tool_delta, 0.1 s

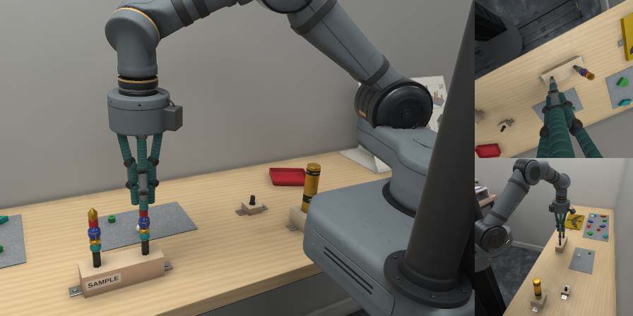R -151 368 651, 0 100 -1, -71 0 -71, 15. Camera 1393, 2 39 92, 100 -6 0

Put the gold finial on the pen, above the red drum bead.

R500500501500500505496
